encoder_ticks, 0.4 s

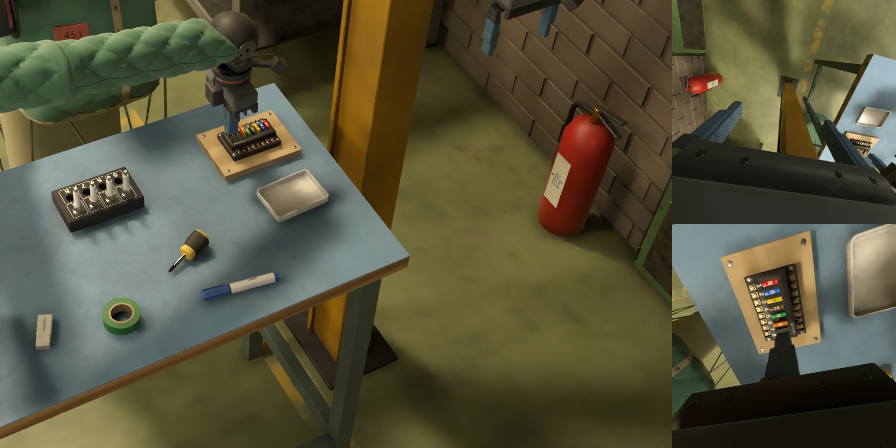R joints 119 17 -100 122 -67 75 10, 498 127 71, 0 1 -100, 100 0 0, 0. L joints 122 66 -93 90 103 -116 26, 713 563 289, 0 0 -100, 0 -100 0, 110. Torso joints 450. Camera 1807 -562 1501, -54 39 -75, 51 86 8
3398,2240,912,3435,1284,2899,2156,0,3431,2801,991,3067,3220,733,2344,110,450

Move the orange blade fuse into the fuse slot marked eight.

3394,2216,916,3417,1285,2900,2162,28,3431,2800,991,3067,3220,733,2344,110,450
